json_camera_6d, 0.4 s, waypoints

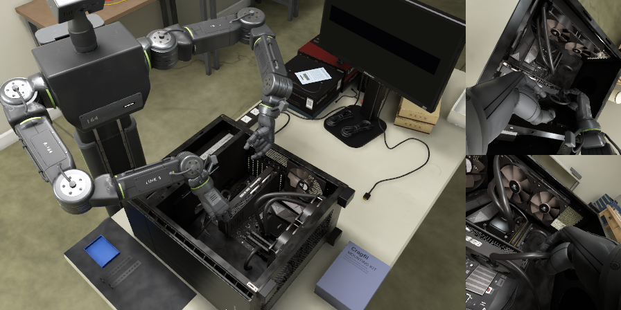R -30 177 1189, 8 59 80, 69 55 -47, 5, tips 10 28 105, 21 44 105, 5 48 105, -9 36 47, -18 36 43. L 53 -11 1178, -72 67 -18, -46 -65 -60, 18, tips 13 -18 104, 13 -61 105, 6 -37 62, -9 -34 55, -18 -33 50. Base. Camera 1169, -2 -68 -73
{"right": {"position": [-0.030, 0.177, 1.189], "rotation": [0.724, -0.588, 0.361, 0.685, 0.553, -0.474], "gripper": 0.005, "thumb": [0.010, 0.028, 0.105], "index": [0.021, 0.044, 0.105], "middle": [0.005, 0.048, 0.105], "ring": [-0.009, 0.036, 0.047], "little": [-0.018, 0.036, 0.043]}, "left": {"position": [0.053, -0.011, 1.178], "rotation": [0.523, 0.352, -0.776, -0.459, -0.651, -0.605], "gripper": 0.018, "thumb": [0.013, -0.018, 0.104], "index": [0.013, -0.061, 0.105], "middle": [0.006, -0.037, 0.062], "ring": [-0.009, -0.034, 0.055], "little": [-0.018, -0.033, 0.050]}, "base": [0.000, 0.000, 0.000]}

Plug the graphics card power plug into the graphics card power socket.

{"right": {"position": [-0.013, 0.171, 1.204], "rotation": [0.736, -0.582, 0.344, 0.676, 0.622, -0.394], "gripper": 0.000, "thumb": [0.014, 0.045, 0.099], "index": [0.018, 0.038, 0.102], "middle": [0.005, 0.041, 0.102], "ring": [-0.009, 0.035, 0.047], "little": [-0.018, 0.036, 0.042]}, "left": {"position": [0.053, -0.011, 1.178], "rotation": [0.523, 0.352, -0.776, -0.459, -0.651, -0.605], "gripper": 0.018, "thumb": [0.013, -0.018, 0.104], "index": [0.013, -0.061, 0.105], "middle": [0.006, -0.037, 0.062], "ring": [-0.009, -0.034, 0.055], "little": [-0.018, -0.033, 0.049]}, "base": [0.000, 0.000, 0.000]}
